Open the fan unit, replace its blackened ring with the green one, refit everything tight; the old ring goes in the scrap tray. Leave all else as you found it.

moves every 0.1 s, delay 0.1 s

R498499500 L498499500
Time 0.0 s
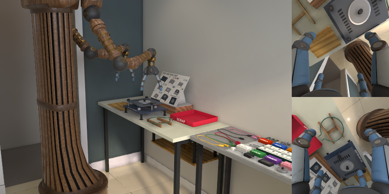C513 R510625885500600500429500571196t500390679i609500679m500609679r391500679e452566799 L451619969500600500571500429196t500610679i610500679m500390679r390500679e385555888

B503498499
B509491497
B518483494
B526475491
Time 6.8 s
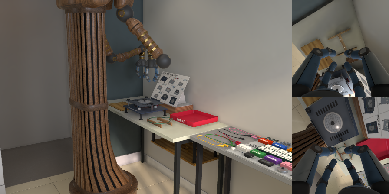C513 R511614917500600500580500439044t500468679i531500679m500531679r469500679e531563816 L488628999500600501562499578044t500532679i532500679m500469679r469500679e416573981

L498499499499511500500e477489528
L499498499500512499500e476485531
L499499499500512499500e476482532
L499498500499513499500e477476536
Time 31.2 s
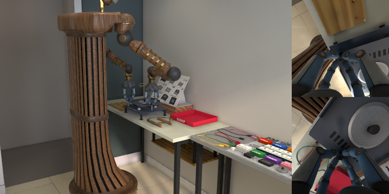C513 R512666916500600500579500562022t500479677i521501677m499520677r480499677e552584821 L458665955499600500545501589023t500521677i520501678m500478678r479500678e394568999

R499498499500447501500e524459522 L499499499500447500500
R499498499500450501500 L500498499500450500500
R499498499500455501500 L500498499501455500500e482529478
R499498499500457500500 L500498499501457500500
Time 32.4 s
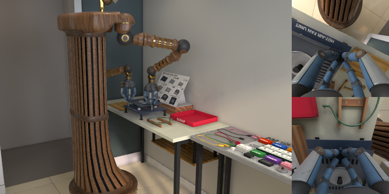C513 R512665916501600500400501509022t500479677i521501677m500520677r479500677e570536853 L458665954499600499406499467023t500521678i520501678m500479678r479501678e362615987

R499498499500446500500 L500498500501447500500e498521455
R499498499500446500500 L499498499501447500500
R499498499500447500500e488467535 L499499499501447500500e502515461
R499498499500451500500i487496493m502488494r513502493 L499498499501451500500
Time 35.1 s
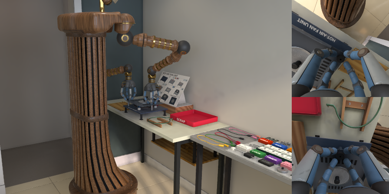C513 R512665916500600499402500521037t500472678i528500679m500528678r472500678e570542848 L458665954500600500403500477038t500529679i529500678m500471679r471500678e364610996

R499500499500553499500t500499500 L499499500499553500500e520463543
R499500499500553499500i501500500 L499500500499553500500
R499500499501552500500 L499500499499552500500e523464534
R499500499501547500500 L499499499499547500500e519471524
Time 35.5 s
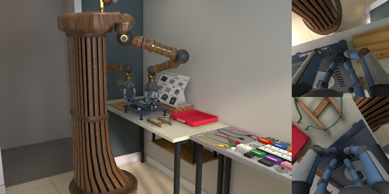C513 R512665916500600499449501586039t500470679i529500679m500529678r471500678e566559835 L458665954500600500418500557040t500530679i530500679m500471679r470500678e375594999

R499500499500543499500 L499499499500543500500
R499499499500543499500e485530485 L499499500500543500500
R499499499500548500500 L499499500499548500500
R499500500500552500500 L499499500499552500500e532458521
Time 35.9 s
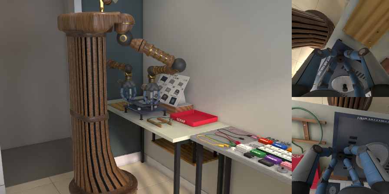C513 R512665916500600500518500598040t500470679i530500679m500529678r471500678e559573826 L458665954500600501475499597040t500530679i530500679m500471679r470500678e386579999

R499500499500553500500 L499499499500553500500
R499500499500550499500e478529489 L499499499500550500500
R499499499500545499500e482521494 L500499499499545500500
R499500499500542500500 L500499500499542500500
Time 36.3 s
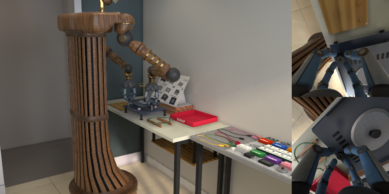C513 R512665916499600500583501555040t500470679i530500679m500529678r471500678e548590819 L458665954500600501552499585040t500530679i530500679m500471679r470500678e402560999

R499500500500545500500 L499499500500545500500
R499499500500550499500e465535494 L499499499500550500500
R499499499500552499500 L499499499500552500500
R499500499500551499500t500501500i498500500m500499500r501500500 L499499500500551500500t500498500i498500500m500502500r501500501
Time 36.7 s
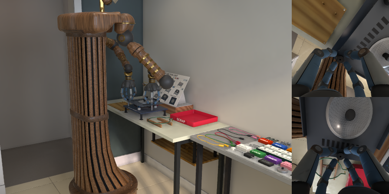C513 R512665917499600500599501486040t500470679i530500679m500529678r471500678e535603815 L458665954500600500596500529040t500530679i530500679m500471679r470500678e418543999

R499500499500535499500t500507500i493500500m500494500r506500500e471522501 L499499500499535500500t500493500i492500500m500508500r506500501e522477495
R499499499500514499500t500512500i488500500m500489500r511500500 L499499499499514501500t500488500i488500500m500511500r511500500e501497500
R498499500t500501499i497500499m500498499r502500499 Lt500498499i496500498m500504498r504500498e491509502
R498500500500497500500t500503498i493500496m500494497r506500497 L499500500500497500500t500495498i491500496m500509496r509500496e487511504
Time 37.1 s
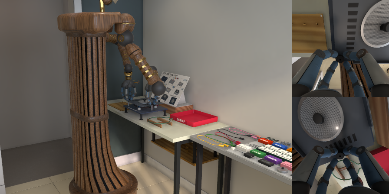C513 R512665916500600501579501438029t500476679i524500679m500525679r475500679e522613814 L458665954500600500597500477028t500524679i524500680m500476679r475500680e428533999

R499500500500480500500t500506495i490500493m500491494r509499494 L499500500500479499500t500493496i488500493m500512493r511500494e476521505
R499499499500459500500t500509496i487500493m500487494r513500494 L499499499500458500500t500490496i486499493m500514493r513500494
R499498499500448500500 L499499499500449500500i486499493m500514493r513500494
R499498500500446500500e544461510 L499499499501447500500e457545499
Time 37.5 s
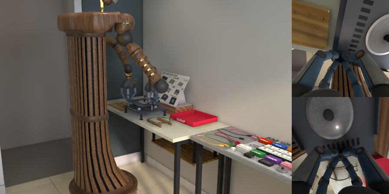C513 R512665916500600500590500457024t500478677i522501677m500522677r478500677e530607814 L458665954500600500600500500022t500520678i520501678m500479678r479500677e417543999

R499498499500447500500i488499494 L499499499501446500500
R499498499500447501500e537459514 L500499499501446500500m499514493
R499498499500446501500 L500499499501447500500
R499499499500446501500 L500500499501447499500
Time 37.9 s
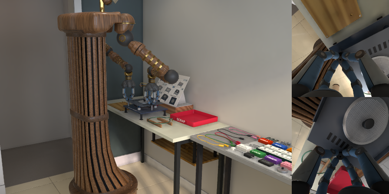C513 R512665916500600500588500547023t500479677i521501677m500521677r479500677e548590819 L458665954499600500560501580021t500520678i520501678m500480678r480500677e398563999

R499498499500447501500e526460520 L499500499501447499500
R499498499500448501500 L499499499500447500500
R499499499500451500500 L500499499500451500500
R499498499500456500500e516466520 L500500499501456500500e482529478
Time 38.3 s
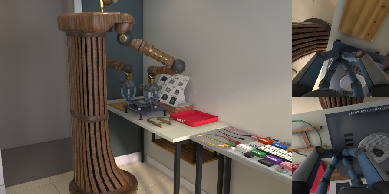C513 R512665916500600500524500597023t500479677i521500677m500521677r479500677e560572827 L458665954500600499481501598021t500520678i520501678m500480678r480500678e382582999

R499498499500457501500 L500499499501457500500
R499499499500453501500 L500499499501453500500i486498493r512501494
R499498499500449500500e511463526 L500499499501449500500
R499498499500447500500 L499500499500447500500
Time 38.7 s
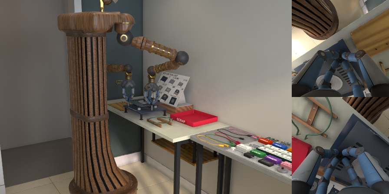C513 R512665916500600500455500589023t500478677i521500677m500521677r479500677e566557836 L458665954500600500421500562021t500520678i520501678m500480678r480500678e372596999

R499499499500447500500 L499500500500447500500e482537454
R499499499500447500500 L499499499501447500500
R499498499499446500500e502463531 L500499499501447500500
R499498499499446500500 L500500499501447500500
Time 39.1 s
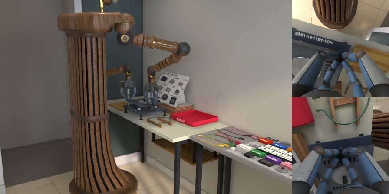C513 R512665916501600500404500527023t500478677i521500677m500521677r479500677e570541848 L458665954500600499401500484021t500520678i520501678m500480678r480500678e363613992

R499499499500447500500e497465532 L499500499501447500500e496524452
R499498499500447500500 L499499499501447500500
R500498499500447500500 L499500499500447500500
R499499499500447500500 L499500499500447500500e503515461
